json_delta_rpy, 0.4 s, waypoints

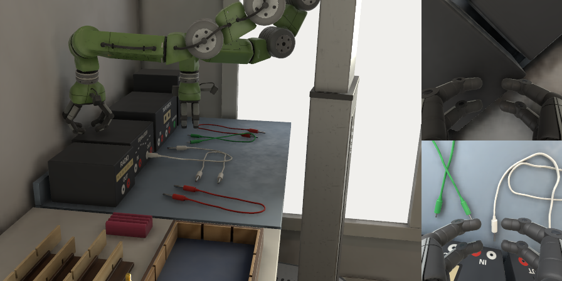R 324 31 75, 0 0 -100, -40 92 0, 27, tips 18 -22 131, 18 21 131, -18 21 131, -18 -21 131. L 523 304 121, 12 -11 -99, 67 74 0, 26, tips 18 21 131, 18 -21 131, -18 -21 130, -18 20 131. Base. Camera -243 1493 546, 30 -90 -31, -95 -32 1

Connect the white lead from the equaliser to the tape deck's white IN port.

{"right": {"position": {"x": 0.1, "y": 0.3, "z": -6.8}, "rotation": {"roll": 0.0, "pitch": 0.1, "yaw": 0.0}, "thumb": {"thumb_x": 0.0, "thumb_y": 0.0, "thumb_z": -0.6}, "index": {"index_x": 0.0, "index_y": 1.1, "index_z": -0.1}, "middle": {"middle_x": 0.0, "middle_y": 0.2, "middle_z": -0.3}, "ring": {"ring_x": 0.0, "ring_y": -0.6, "ring_z": 0.0}}, "left": {"position": {"x": 7.7, "y": 1.7, "z": 4.2}, "rotation": {"roll": 0.7, "pitch": 0.4, "yaw": -0.9}, "grip": 0.21, "thumb": {"thumb_x": -0.1, "thumb_y": -0.1, "thumb_z": 0.0}, "index": {"index_x": 0.0, "index_y": -0.3, "index_z": -0.1}, "middle": {"middle_x": 0.0, "middle_y": -0.3, "middle_z": 0.1}, "ring": {"ring_x": 0.0, "ring_y": 9.2, "ring_z": 0.4}}, "base": {"forward": -0.1, "left": 0.0, "turn_left": 0.0}}
